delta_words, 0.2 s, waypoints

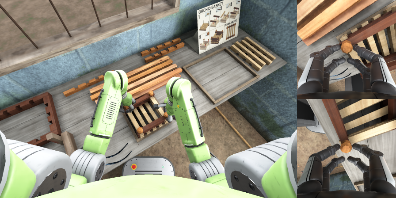R 112 690 276, 0 100 0, -19 0 98, 30, tips 18 -23 147, 18 23 147, -18 10 143, -18 -12 144. L -125 689 310, 0 100 0, 100 0 -2, 30, tips 18 23 147, 18 -23 147, -18 -9 143, -18 9 143. Base. Head 0 62. Camera 1601, 0 88 47, 100 0 0

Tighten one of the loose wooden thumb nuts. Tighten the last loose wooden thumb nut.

R left 4 away 7 ccw 27 open 9t500495500i500505500m500514502r500489502 L right 8 away 2 ccw 27 open 10t500505500i500495500m500487502r500514503 B500500500 E500500
